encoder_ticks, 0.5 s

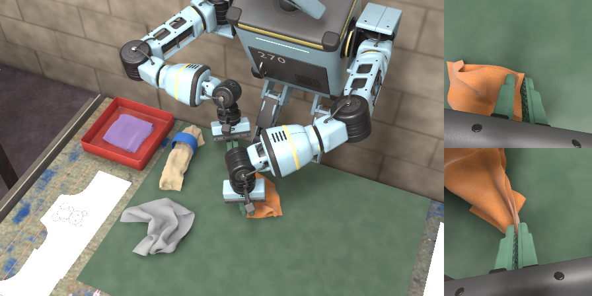R joints 109 30 -91 123 59 -76 62, 451 -30 880, 34 25 -91, 56 -83 -2, 3. L joints 122 10 -107 64 100 -83 76, 599 85 868, -4 9 -99, 40 -91 -10, 11. Torso joints 394. Base. Camera 1405 446 2158, -58 -31 -75, -44 90 -3
3290,2384,1007,3442,2720,1184,2753,3,3434,2164,826,2774,3182,1108,2910,11,394,0,0,2048

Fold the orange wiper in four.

3291,2383,1008,3441,2721,1183,2753,1,3442,2177,810,2790,3198,1126,2908,7,393,0,0,2048
